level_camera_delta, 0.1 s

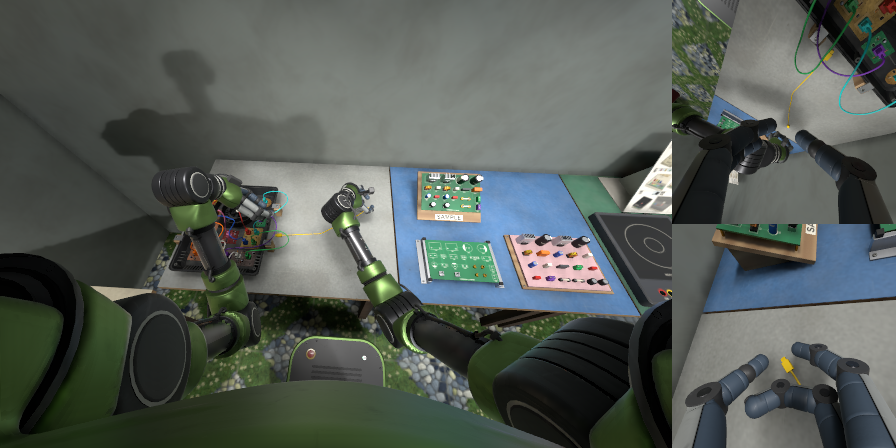R 123 730 540, 58 76 29, 13 26 -96, 6, tips 0 -26 145, 12 17 147, -12 -23 103. L -206 551 388, 56 82 12, -47 20 86, 28, tips 0 21 146, 12 -17 146, -12 -31 146. Base. Camera 802, 0 85 52, 100 0 0

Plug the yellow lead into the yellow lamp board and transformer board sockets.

R482539507500483501501t500500500i500500500m500500499 L500500500500500500501t500500500i500500500m500500500 B500500500
